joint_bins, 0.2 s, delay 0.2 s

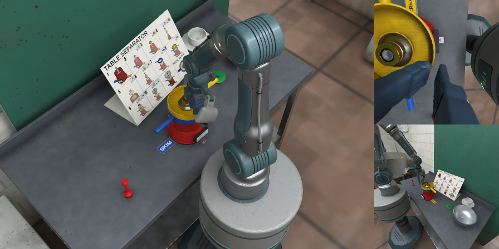R joints 30 4 143 0 33 -86, 295 -156 232, 0 0 -100, -82 57 -1, 11. Torso joints 223. Base. Camera -122 645 1442, 28 -49 -82, -87 -49 0

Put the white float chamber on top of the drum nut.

128 128 128 128 128 128 31 128 128 128 128
